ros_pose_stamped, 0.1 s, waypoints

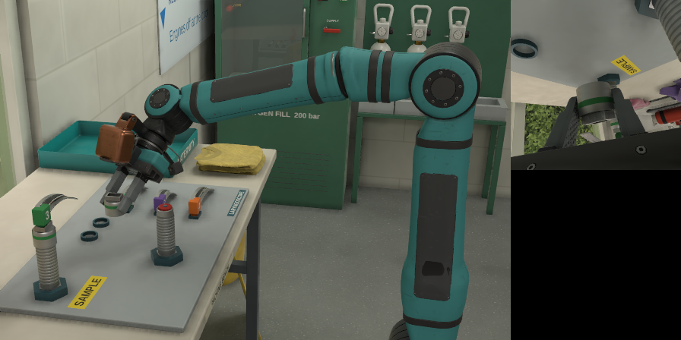R 675 118 118, 28 67 -69, -92 40 0, 39. Camera 95 1266 701, 23 -90 -38, -97 -25 1
pose: {position: {x: 0.6753, y: 0.1180, z: 0.1182}, orientation: {x: -0.504, y: 0.769, z: 0.218, w: 0.328}}
gripper: {position: 0.0389}

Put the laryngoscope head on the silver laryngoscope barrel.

pose: {position: {x: 0.6219, y: 0.1246, z: 0.1682}, orientation: {x: -0.375, y: 0.837, z: 0.165, w: 0.363}}
gripper: {position: 0.0293}
